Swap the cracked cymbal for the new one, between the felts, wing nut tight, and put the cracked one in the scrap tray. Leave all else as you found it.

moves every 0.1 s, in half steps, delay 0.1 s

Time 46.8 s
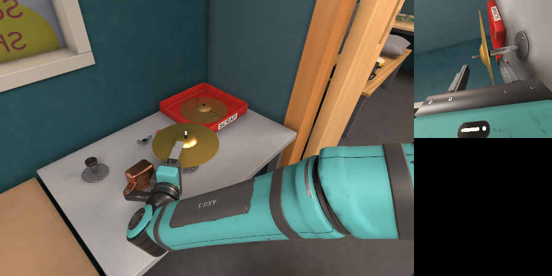C540 R489620375516500599500600500064

R485492416497500500500
R487476416489500501500
R504442436470500499500
R495410467451500509500
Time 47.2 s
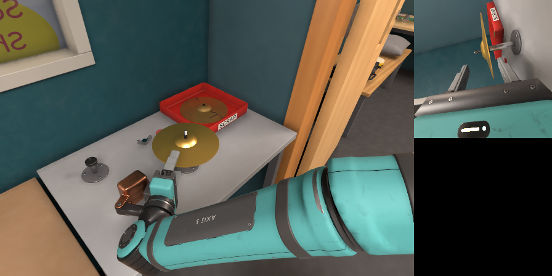C540 R487619363516502599500600498064

R494396500435494510500
R486402530427486510500
R474430564426472508500
R464458591428462506500
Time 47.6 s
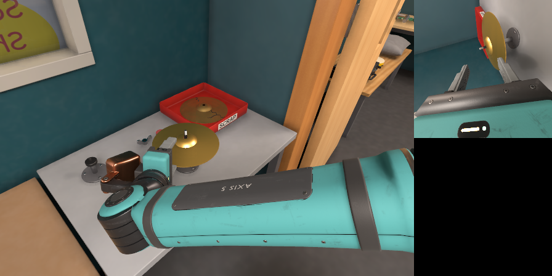C540 R486605361514533593496594467064

R459484612434454503500
R457500621438452500500
R457508625444450496500
R459512625446450493500
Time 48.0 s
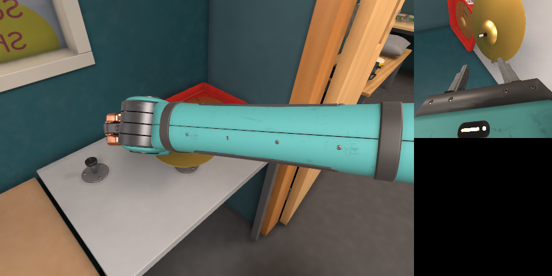C540 R479600377495568574507574433064

R461514625447448487500
R464514625446448483500
R465514625448448479500
R467516622449448476500
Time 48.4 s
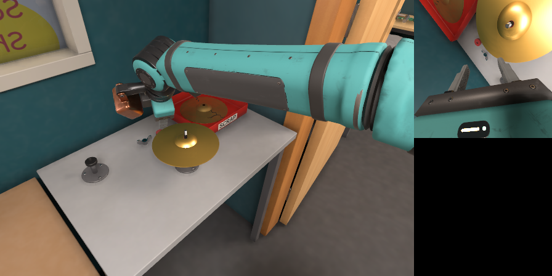C540 R473603398483587546532549419064

R469524620452450470500
R472542613455452470500
R478572594464460471500
R486600567473470476500
